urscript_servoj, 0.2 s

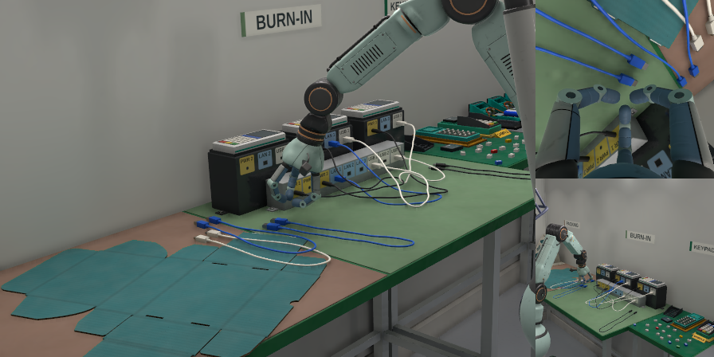R joints -26 15 103 -6 31 15, 488 250 849, 30 18 -94, 92 22 33, 17, tips 0 -16 133, 14 8 133, -14 9 133. Torso joints 110. Base. Camera -580 1333 1338, 69 -67 -27, -70 -71 -6
servoj([-0.4620, 0.2609, 1.8005, -0.1063, 0.5331, 0.2627])
rq_move(225)
set_thumb([0.000, -0.016, 0.133])
set_index([0.014, 0.008, 0.133])
set_middle([-0.014, 0.009, 0.133])
set_torso([0.110])
set_base([0.000, 0.000, 0.0000])

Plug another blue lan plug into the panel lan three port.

servoj([-0.4597, 0.2701, 1.8062, -0.1032, 0.5174, 0.2599])
set_thumb([0.000, -0.015, 0.133])
set_index([0.014, 0.009, 0.133])
set_middle([-0.015, 0.009, 0.133])
set_base([0.000, 0.000, -0.0001])
